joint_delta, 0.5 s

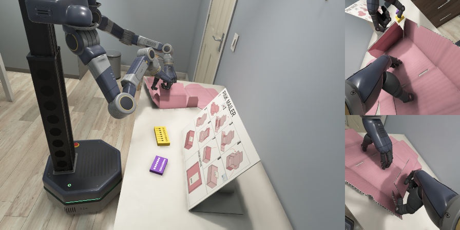R joints 43 47 -80 115 25 -89 45, 453 -98 87, -2 0 -100, 99 17 -2, 29, tips 16 17 107, 16 77 107, 6 43 74, -10 40 66, -22 39 60. L joints 31 62 -81 65 94 -66 -65, 528 65 15, 2 -2 -100, -1 100 -2, 96, tips 16 9 122, 21 -106 124, 4 -106 125, -13 -107 122, -28 -104 102. Torso joints 553. Base. Camera 178 -1123 660, 28 78 -56, 96 -24 15

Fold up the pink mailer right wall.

R538548575513578476444501t500500500i500501501m500500500r500500500l500500500 L488499487486488496505488t503498501i500502501m502508503r500502500l500501501 T499 B500500500
